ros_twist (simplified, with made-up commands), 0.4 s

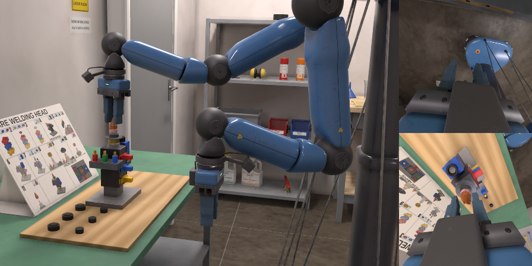R 658 37 1128, 2 1 -100, -91 41 -1, 29. L 291 325 969, 0 0 -100, 0 -100 0, 37. Base. Camera 75 1351 1395, 23 -95 -21, -97 -24 3

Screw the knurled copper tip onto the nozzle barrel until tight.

right_twist: {linear: {x: -0.087, y: -0.038, z: 0.064}, angular: {x: 0.15, y: -0.50, z: 0.44}}
right_gripper: {position: 0.044}
left_twist: {linear: {x: 0.000, y: 0.000, z: 0.000}, angular: {x: 0.00, y: 0.00, z: 0.00}}
left_gripper: {position: 0.037}
cmd_vel: {linear: {x: 0.000, y: 0.000}, angular: {z: 0.000}}
